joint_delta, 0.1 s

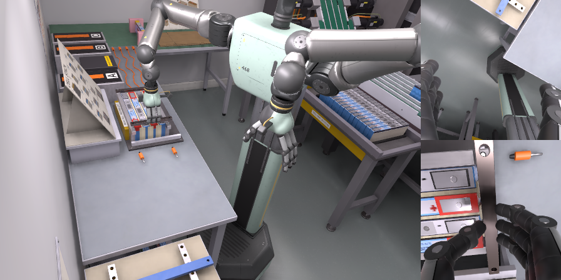R joints 83 92 -111 130 -65 -15 57, 294 -406 157, 2 5 -100, 42 91 6, 11, tips 0 -15 144, 23 14 146, 0 14 147, -23 13 147. L joints 151 44 -131 125 -72 36 -109, 423 245 466, 0 0 -100, 0 -100 0, 126, tips 0 76 145, 23 -74 147, 0 -74 147, -23 -74 147. Torso joints 926. Base. Camera 1107 531 1039, -64 -46 -62, -66 75 12

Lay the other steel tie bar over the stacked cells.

R496495498502501486506489t500532481i500481492m500480491r500480491 B500500500
